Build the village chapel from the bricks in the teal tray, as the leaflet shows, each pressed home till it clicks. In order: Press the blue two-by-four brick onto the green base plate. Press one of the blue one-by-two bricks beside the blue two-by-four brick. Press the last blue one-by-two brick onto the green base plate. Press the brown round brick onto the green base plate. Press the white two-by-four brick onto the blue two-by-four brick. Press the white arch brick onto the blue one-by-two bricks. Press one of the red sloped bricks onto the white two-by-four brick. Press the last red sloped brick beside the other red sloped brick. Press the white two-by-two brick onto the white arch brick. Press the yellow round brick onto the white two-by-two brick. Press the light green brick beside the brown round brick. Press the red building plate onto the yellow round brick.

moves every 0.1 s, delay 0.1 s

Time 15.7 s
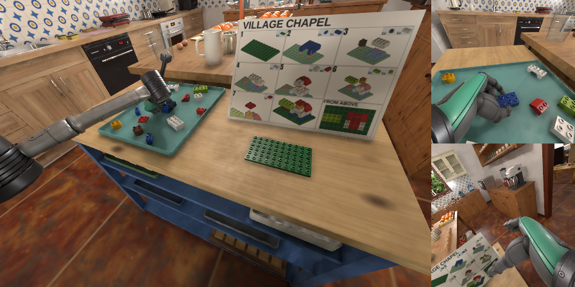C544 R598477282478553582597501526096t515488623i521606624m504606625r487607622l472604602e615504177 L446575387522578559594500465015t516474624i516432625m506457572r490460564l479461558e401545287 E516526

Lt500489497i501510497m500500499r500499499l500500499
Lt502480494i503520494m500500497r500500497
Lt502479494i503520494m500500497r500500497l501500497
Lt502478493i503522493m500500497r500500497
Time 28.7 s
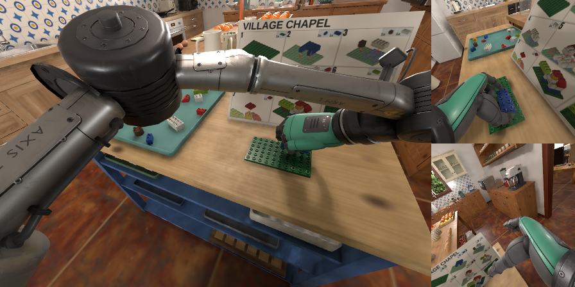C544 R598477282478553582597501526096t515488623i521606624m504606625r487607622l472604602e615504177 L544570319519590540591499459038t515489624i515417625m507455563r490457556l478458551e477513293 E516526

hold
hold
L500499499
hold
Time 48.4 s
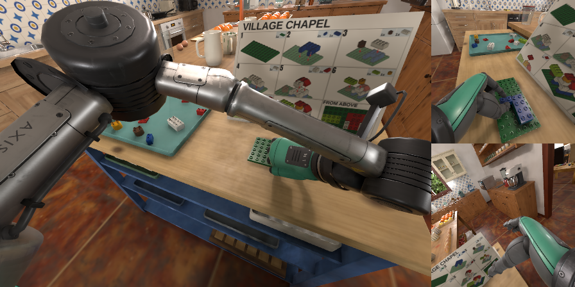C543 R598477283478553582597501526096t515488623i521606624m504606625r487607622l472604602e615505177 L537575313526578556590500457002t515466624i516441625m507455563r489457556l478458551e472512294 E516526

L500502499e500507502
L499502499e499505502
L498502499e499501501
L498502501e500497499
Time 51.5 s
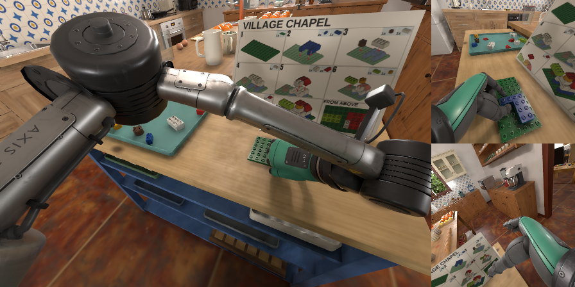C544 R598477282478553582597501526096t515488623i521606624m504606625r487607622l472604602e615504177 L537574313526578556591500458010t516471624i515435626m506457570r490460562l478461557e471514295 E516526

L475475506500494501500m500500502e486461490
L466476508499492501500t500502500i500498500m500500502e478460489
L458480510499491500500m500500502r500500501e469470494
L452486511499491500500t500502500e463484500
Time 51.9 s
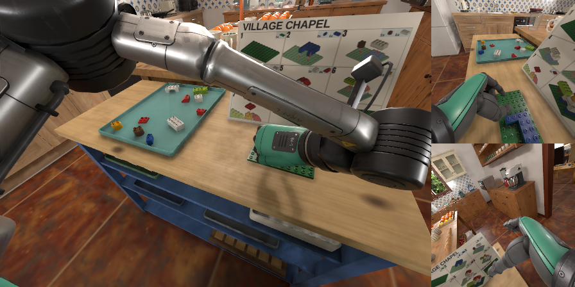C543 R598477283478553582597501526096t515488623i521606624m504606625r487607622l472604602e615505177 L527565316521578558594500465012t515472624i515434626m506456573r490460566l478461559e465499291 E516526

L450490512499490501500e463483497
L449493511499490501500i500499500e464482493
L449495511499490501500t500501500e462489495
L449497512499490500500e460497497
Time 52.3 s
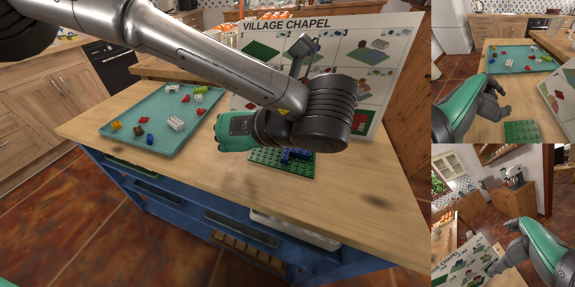C544 R598477283478553582597501526096t515488623i521606624m504606625r487607622l472604602e615505177 L505560320513579560598500479014t515474624i515433626m506456574r490460566l478461559e449491290 E516526

L449499513500490500500e460500496
L449500513500490501500
L449500512499490501500
L449501511499490501500
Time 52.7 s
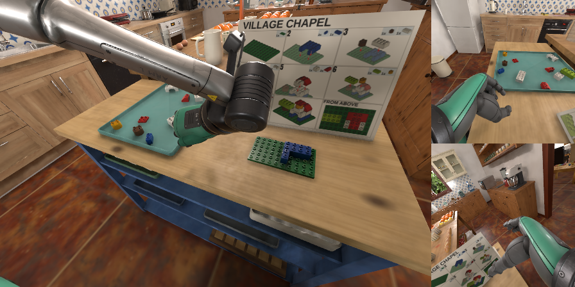C544 R598477282478553582597501526096t515488623i521606624m504606625r487607622l472604602e615504177 L483559326505580560600500493015t515475624i516432626m506456574r490460566l478461559e431490288 E516526

L449503512500490501500
L449505512500490500500e465508489
L451507511499491500500e464516490
L455509510500491501500e466523493
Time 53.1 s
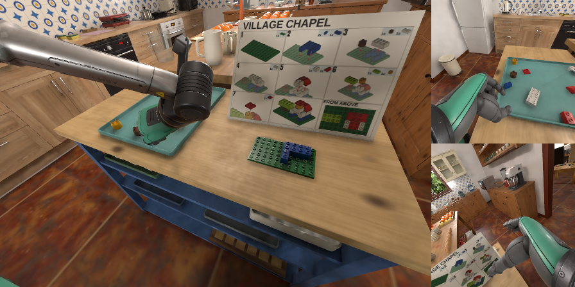C544 R598477282478553582597501526096t515488623i521606624m504606625r487607622l472604602e615505177 L460561331496580559600500507015t515475624i516432626m506456574r490460566l478461559e414494284 E516526

L463511509500492501500e475521495
L473509507500494500500e481516495
L484506504e487513497
L492503501500498501500e493510500
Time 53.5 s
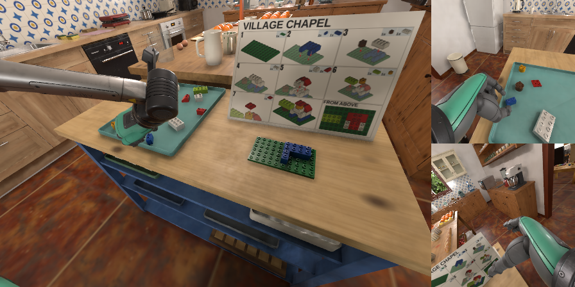C544 R598477282478553582597501526096t515488623i521606624m504606625r487607622l472604602e615505177 L444565335490581558598500518015t515475624i516432626m506456574r490460566l478461559e402503281 E516526

L497501501
hold
hold
hold
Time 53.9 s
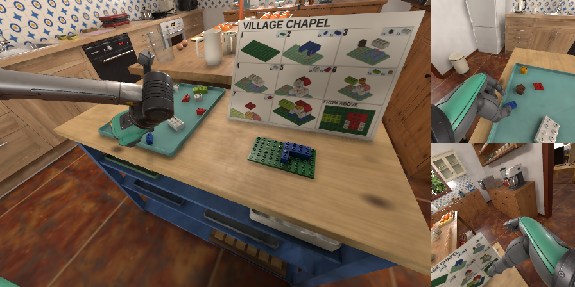C544 R598477282478553582597501526096t515488623i521606624m504606625r487607622l472604602e615505177 L441566336488581558598500520015t515475624i516432626m506456574r490460566l478461559e400505281 E516526

L500505504
L499511509500499500500
L499517510
L499520509500499499500t500498501i500503500
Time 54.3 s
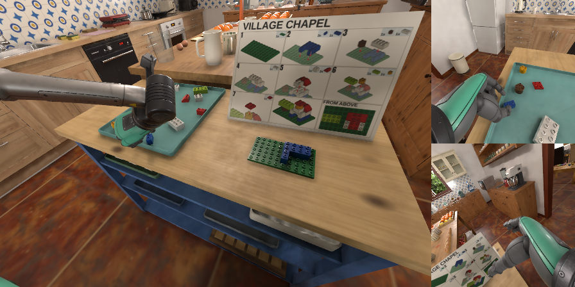C544 R598477282478553582597501526096t515488623i521606624m504606625r487607622l472604602e615505177 L441568338488581558598500520015t515475624i516432626m506456574r490460566l478461559e401506282 E516526

L499517506t500496501i500504500
L500511502t500499500i500502500
Lt500493498i500507498m500500499r500500499
L500501499t500498500i500501500m499500500r500499500
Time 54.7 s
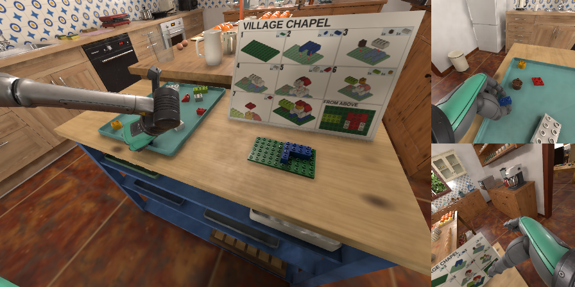C544 R598477282478553582597501526096t515488623i521606624m504606625r487607622l472604602e615505177 L441576340488581557598500521011t515472625i516435626m506456574r490460566l478461559e403508285 E516526

Lm500500501
Lt500498501i500502501m500500501
Lt500495500i500505500
Lt500494500i500506500
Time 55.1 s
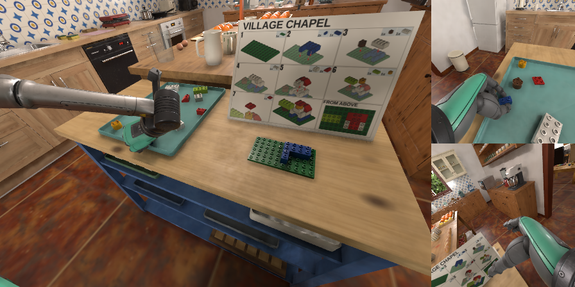C544 R598477282478553582597501526096t515488623i521606624m504606625r487607622l472604602e615505177 L441576340488581557598500521006t515468625i516438626m506456575r490459566l478461559e403508285 E516526

Lt500495499i500505499m500500499
Lt501489496i502511496m500500497r500500498l501500498
Lt501483493i503517493r500500497
L500500500t501482493m500500497r500500497l501499497
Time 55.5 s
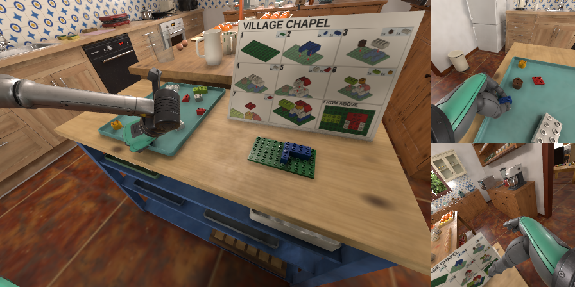C544 R598477282478553582597501526096t515488623i521606624m504606625r487607622l472604602e615505177 L441576340488581557598500521002t515466625i516441626m506456573r490459565l479461558e403508285 E516526

Li503517494m500500497r500500497
Lt502482494m500500497r500500497l500500498
Lm500500497r500500497l500500498
Li502518493m500500497r500500497l500500498
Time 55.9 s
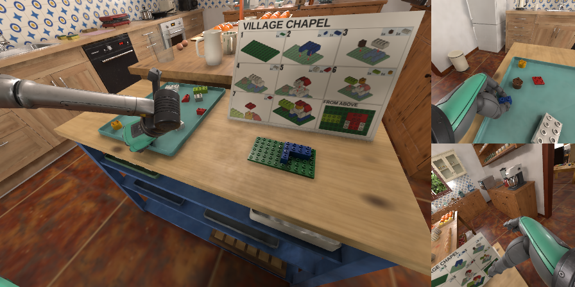C544 R598477282478553582597501526096t515488623i521606624m504606625r487607622l472604602e615505177 L441576340488581557598500521002t515466624i516441626m506456569r490459561l479460555e403509285 E516526

L501497500
L502494499m500500497r500499497l500499498
L507488497500502500500
L515481495500504500500m500500497l500499498
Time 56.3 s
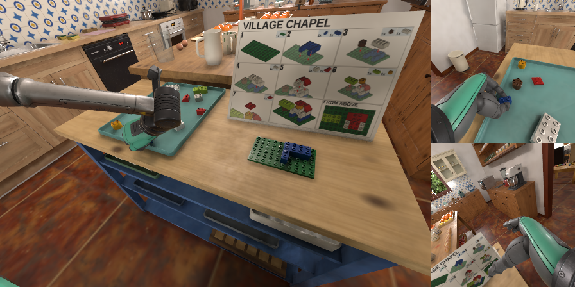C544 R598477282478553582597501526096t515488623i521606624m504606625r487607622l472604602e615505177 L442574340488581557598500521002t515466624i516441626m506456566r490459558l478459553e403508285 E516526

L525477492500505501500m500499498r500499499
L536477488500506500500e520484506
L544481485500508500500e527482508
L548486484500508500500m500500499r499499499
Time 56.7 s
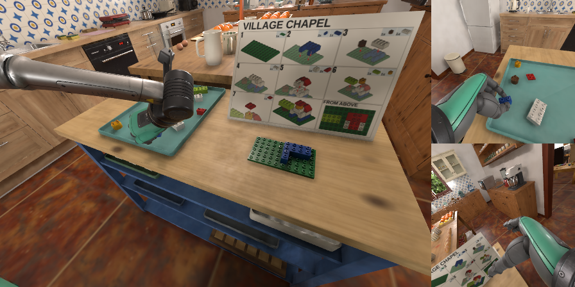C544 R598477282478553582597501526096t515488623i521606624m504606625r487607622l472604602e615505177 L454565336493581558599500513002t515466624i516441626m506455563r490458557l478459551e408503286 E516526

L550490483500508500500
L551492483500509500500e540484508
L552494483500509500500e544479503
L552495483500509499500e545483501
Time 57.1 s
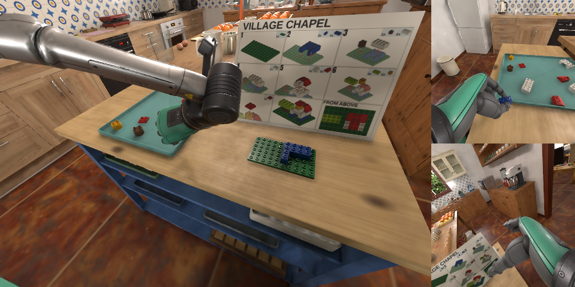C544 R598477283478553582597501525096t515488623i521606624m504606625r487607622l472604602e615505177 L477561328500581559600501500002t515466624i516441626m507455563r490457556l478459551e423497290 E516526

L552498482499509499500e546484497
L552498483499508499500e546488496
L551499483500508500500e544495497
L551501483500509500500
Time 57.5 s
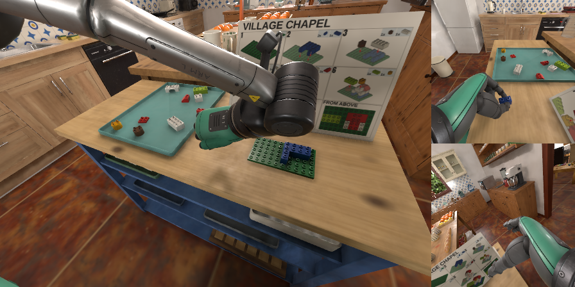C543 R598477283478553582597501525096t515488623i521606624m504606625r487607622l472604602e615505177 L500560321507581559599500488002t515466624i516441626m507455563r490457556l478459551e444490289 E516526

L551502483500509499500
L551504483499509499500
L551506484500509500500e539515498
L551509484500509500500e538528503
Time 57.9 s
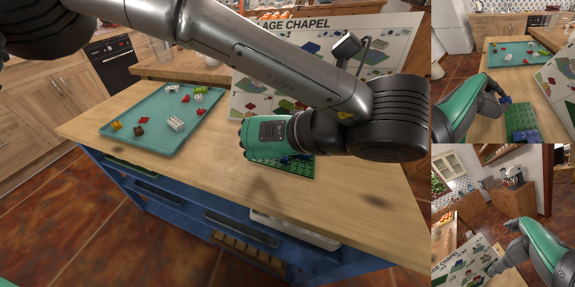C543 R598477283478553582597501525096t515488623i521606624m504606625r487607622l472604602e615505177 L522561313514581557597500475002t515466624i516441626m507455563r490457556l478459551e463492288 E516526

L548513485500509499500e533538507
Re500500500 L542517487500508499500e528542507
L532519490500507499500t503483494e521539505
L520519493501505499500e514533504
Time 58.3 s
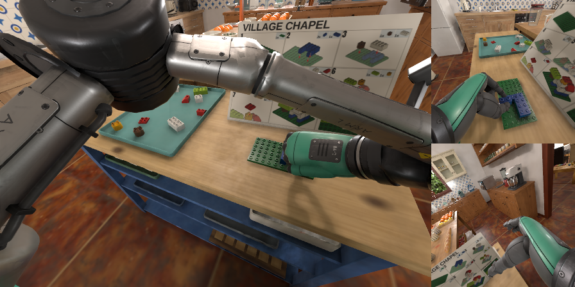C543 R598478283478553582597501525096t515488623i521606624m504606625r487607622l472604602e615505177 L542568307521582554593500464002t515466624i516441626m507455563r490457556l478459551e478506289 E516526

L511514497501503499500e507523503
L504508499e501514503
Le500508502
hold
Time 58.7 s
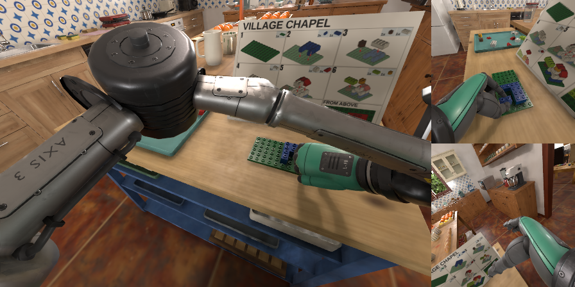C543 R598477282478553582597501526096t515488623i521606624m504606625r487607622l472604602e615505177 L547573305523581554592500460002t515466624i516441626m507455563r490457556l478459551e482517291 E516526

hold
L500500500
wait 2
L501501504
L503502508500501500500e499506502
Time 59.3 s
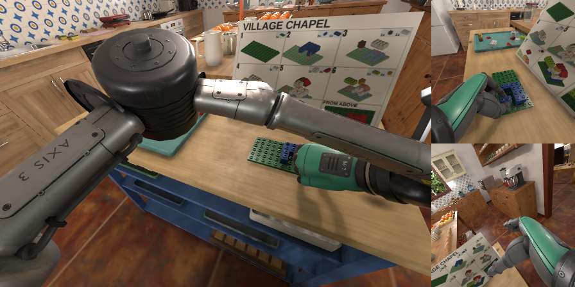C543 R598477283478553582597501526096t515488623i521606624m504606625r487607622l472604602e615505177 L547573306523581554592500460002t515466624i516441626m507455563r490457556l478459551e482518291 E516526

L503503508e500508502
L502503505e499508502
L501503502
L500505500
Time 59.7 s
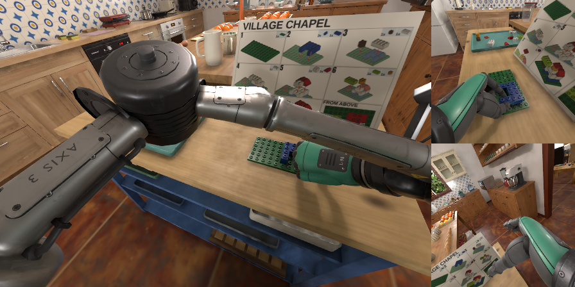C544 R598477283478553582597501526096t515488623i521606624m504606625r487607622l472604602e615505177 L548574308524581553591500460002t515466624i516441626m507455563r490457556l478459551e482521291 E516526

L501504499
L501502499
L500502499
L499502499
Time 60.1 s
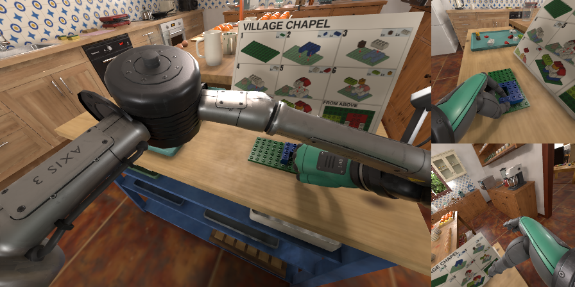C543 R598477283478553582597501526096t515488623i521606624m504606625r487607622l472604602e615505177 L548576308524581554591500460002t516466624i516441626m507455563r490457556l478459551e482522291 E516526

L498502500
L499502502
hold
L501502502
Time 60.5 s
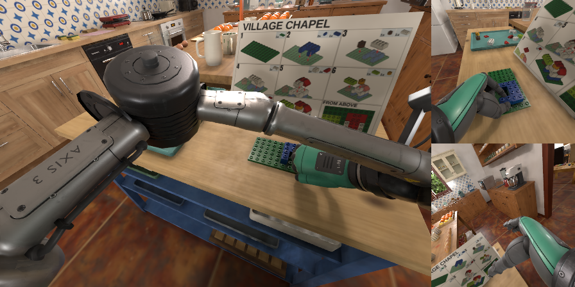C543 R598477283478553582597501526096t515488623i521606624m504606625r487607622l472604602e615505177 L548576309524581554591500459002t516466624i516441626m507455563r490457556l478459551e482522292 E516526

L501503500
L500505499e500507501
L500507500e500508501
L500508500e500507501
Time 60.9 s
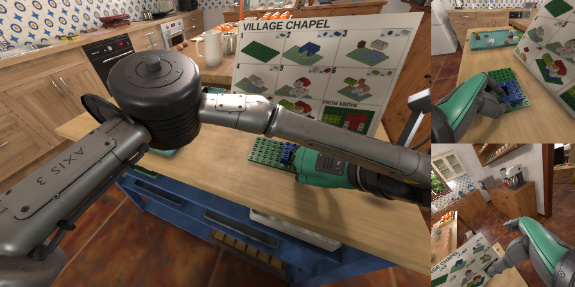C543 R598477283478553582597501526096t515488623i521606624m504606625r487607622l472604602e615505177 L548577309524581554591500460002t517466624i516441625m507455563r490457556l478459551e482523292 E516526

L500508500
L500508500t500483494
hold
hold
L500504501
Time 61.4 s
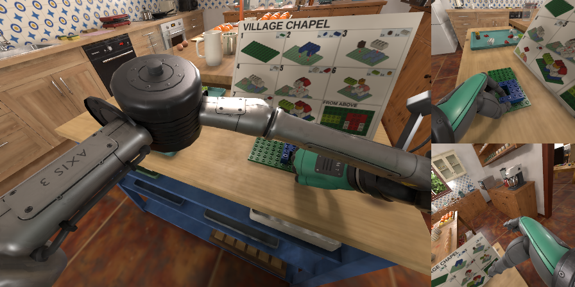C543 R598477283478553582597501526096t515488623i521606624m504606625r487607622l472604602e615505177 L548577309524580554591500460002t517466624i516441625m507455563r490457556l478459551e482524292 E516526

L500502501t499487496i502513495
L500501500t500496499i501505499
L500500500t501500500i500499500
Lt501501500i500499500
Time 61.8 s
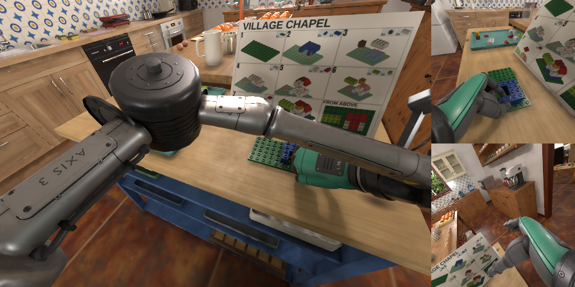C544 R598477282478553582597501526096t515488623i521606624m504606625r487607622l472604602e615505177 L548577308524581554591500459004t517467624i516441626m507455563r490457556l478459551e482524292 E516526

Lt500502500i499499500
Lt500502500i499498500
Lt500503500i500497500
L500499500
Lt499501500i500497500m500501505r500500503l500500503
Lm500501504r500501504l500501503
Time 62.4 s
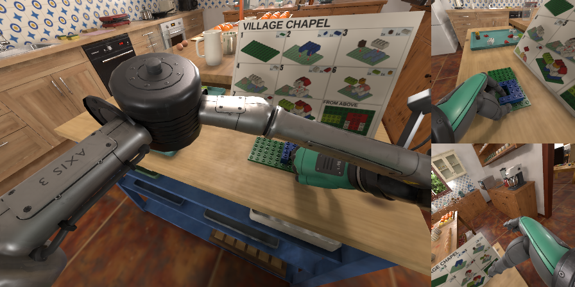C544 R598477282478553582597501526096t515488623i521606624m504606625r487607622l472604602e615505177 L548577308524581554591500459009t517471624i515437626m507455563r490457556l478459551e482524292 E516526

Lt498500500m500501507r500502507l501502506
L499498500
L499494500m500499504r500499503l500500503e500493499
L496488501t500501500m500499503r500500502l500500502e496487500
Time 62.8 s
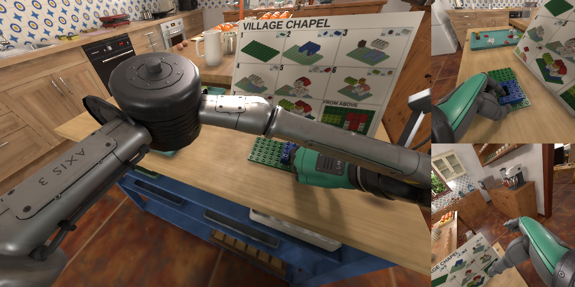C544 R598477282478553582597501526096t515488623i521606624m504606625r487607622l472604602e615505177 L548576308524581554591500459010t516471624i515434626m507457570r490459563l479461557e482523292 E516526

L491480502t500501500e490482502
L481475506500501500500t500502500i500498500m500500502e480478506
L469474510r500501501l501500501e469470507
L459477513500501500500t500504500i500497500m500500501e461462505
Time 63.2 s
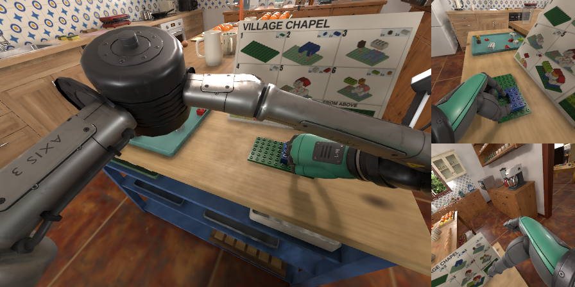C543 R598477283478553582597501526096t515488623i521606624m504606625r487607622l472604602e615505177 L544569310524581554591500459012t515472624i515434626m507456573r490459565l478461559e477516293 E516526

L452481515t500503500e455455498
L448487516500501501500t500504500i500496500e452457493
L447490516t500503500e451460488
L446493516499501501500t500504500i500496500e450470487
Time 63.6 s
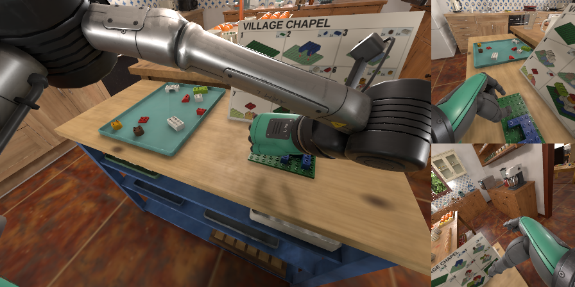C544 R598477282478553582597501526096t515488623i521606624m504606625r487607622l472604602e615505177 L524560316526580554590500457017t515476624i515431626m507456574r490460566l479461560e458498293 E516526

L446495517e446483490
L446497517t500504500i500496500
L446498517500501500500
L446498517t500503500i500497500
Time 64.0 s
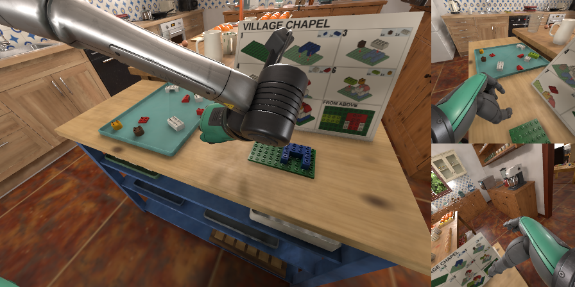C543 R598477282478553582597501526096t515488623i521606624m504606625r487607622l472604602e615505177 L501558323526581553590500456024t515480624i515426626m507456574r490460566l479461560e434490289 E516526

L446499516e438523489
L446500516500501501500e437537487
L446502517e439545482
L446503517e445545475
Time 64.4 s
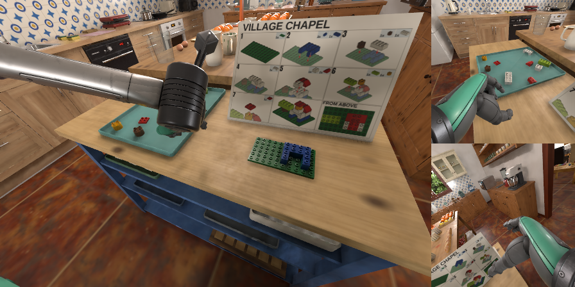C543 R598478283478553582597501526096t515488623i521606624m504606625r487607622l472604602e615505177 L477558331528581552589500454028t515483624i515423626m507456574r490460566l479461560e406500283 E516526

L445503517501500500500e450546467
L445504516501501500500
L446506516
L447507516
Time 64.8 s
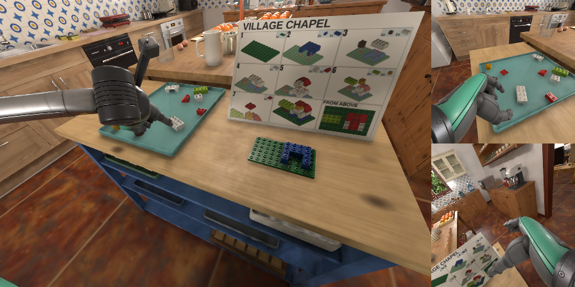C544 R598477283478553582597501526096t515488623i521606624m504606625r487607622l472604602e615505177 L454560338528581551588500452028t515483624i515423626m507456574r490460566l479461560e384520269 E516526

L448509516500501501500
L454510514
L463511511
L475509508501500500500
